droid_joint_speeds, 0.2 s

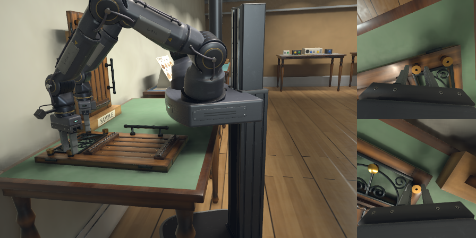R joints -41 76 -49 87 44 43 155, 515 -86 47, 0 0 -100, 15 -99 0, 24. L joints 6 61 10 84 -45 44 -101, 536 170 47, 0 0 -100, 71 -70 0, 39. Torso joints 580. Base. Camera 300 1126 385, -14 -95 -26, -99 16 -4

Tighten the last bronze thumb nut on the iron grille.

[0.00, 0.00, 0.00, 0.00, 0.00, 0.00, 0.00, 0.62, 0.00, 0.00, 0.00, 0.00, 0.00, 0.00, 0.00, 0.62, 0.000, 0.000, 0.000, 0.00]
